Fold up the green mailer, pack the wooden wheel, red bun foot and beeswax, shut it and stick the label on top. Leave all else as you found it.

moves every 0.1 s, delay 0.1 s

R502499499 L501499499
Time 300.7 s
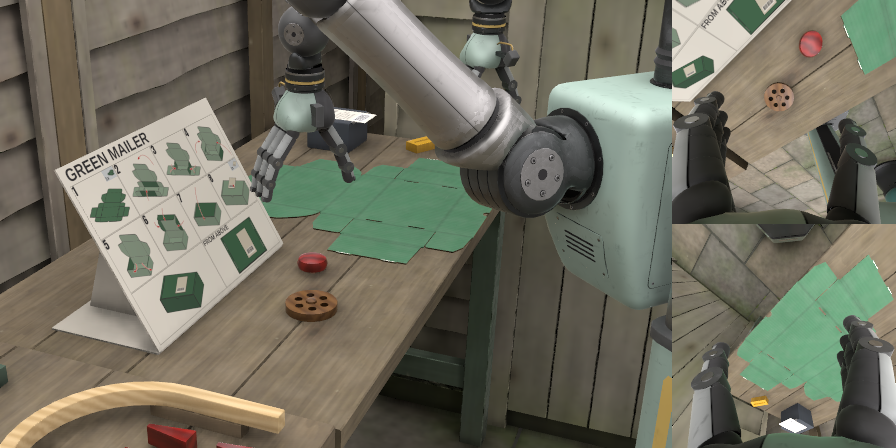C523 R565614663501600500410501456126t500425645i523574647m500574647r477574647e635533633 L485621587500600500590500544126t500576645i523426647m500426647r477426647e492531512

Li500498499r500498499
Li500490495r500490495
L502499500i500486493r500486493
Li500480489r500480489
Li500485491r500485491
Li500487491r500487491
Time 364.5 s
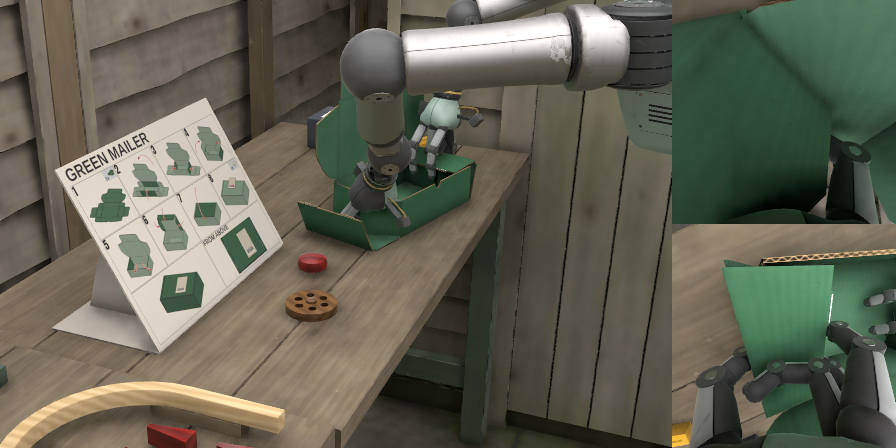C523 R548657704486597483439478424000t500465646i523540647m500480588r477540646e627558724 L509669663481579559419522445000t500513629i523419644m500495631r477423645e510569558

Ri500493499m500504511r500490499
R499499498499500501500
R501492501495500504500
R505484506490500508500
R511476513486500512500
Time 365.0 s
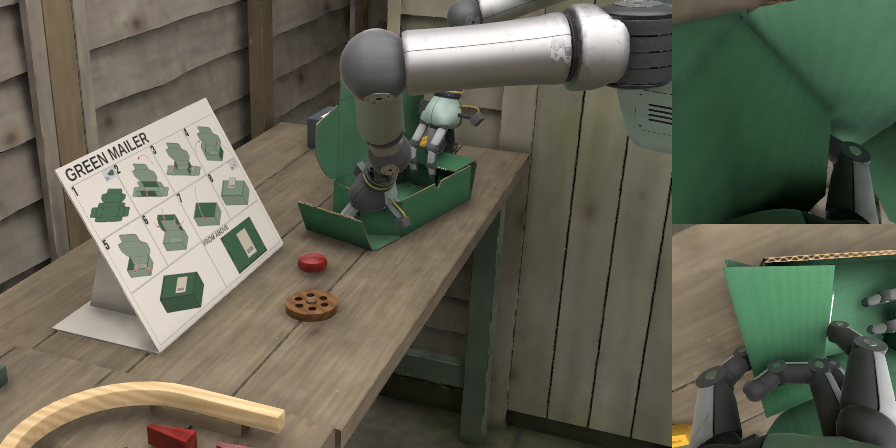C523 R549656705484597480439475425000t500464646i523539646m500480589r477539646e630558726 L509669663481578559419522445000t500513629i523419643m500495631r477423645e510569558

R516470520483500514500
R519468526482500515500i500498501m500497503r500499501
R522470531483500515500m500494499 Lt500493497i500507504m500509495
R523479533487501511500i500496501m500493498 Li500507504
R522491531492501506500i500490500m500498500r500493501 Li500507504
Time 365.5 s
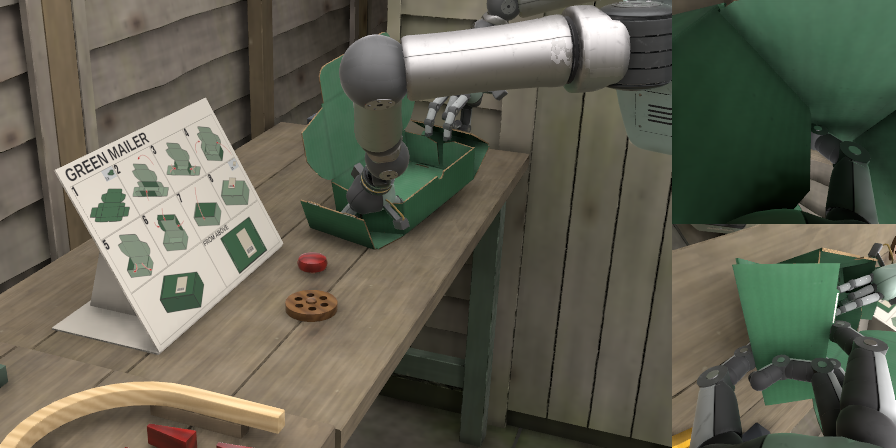C523 R557642714463580453450440437000t500466647i523542647m500479597r477541647e657561735 L508669663482575563421527445000t500513629i523407637m500497629r477423645e510570556

R518507525498500501500i500485499m500501501r500489500
R514521517501500498500i500497499r500497499 Li500507504
R507516508502500498500i500503500r500501499
R503506502i500506500r500504500
R500500499r500503500
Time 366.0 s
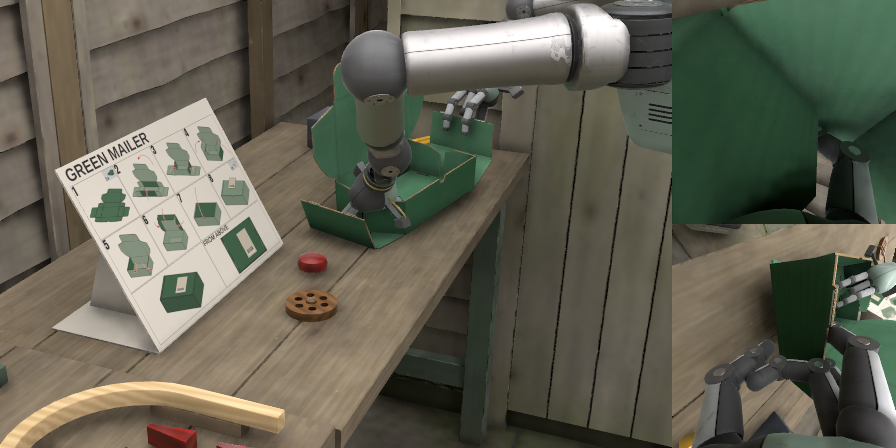C523 R566645726459576449452435441000t500481643i523533646m500478597r477535647e664563736 L509669664481578560420523445000t500513629i523410638m500497630r477423645e510569558

hold
hold
Ri500501500
hold
R499499498
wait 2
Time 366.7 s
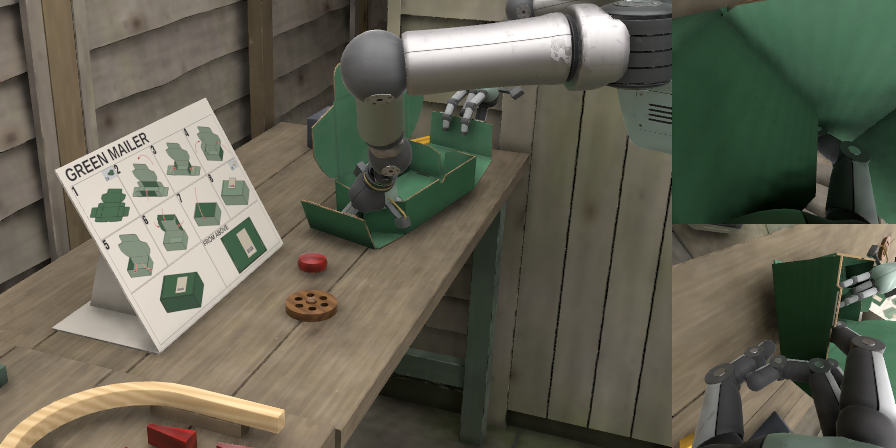C523 R566645726459576450452435440000t500481643i523537647m500478597r477538647e664563736 L509669664481578560420522445000t500513629i523410638m500497630r477423645e510569558

hold
Ri500517500r500517500
Ri500514500r500515500
Ri500515500r500515500
Ri500510500r500510500
Ri500508500r500508500
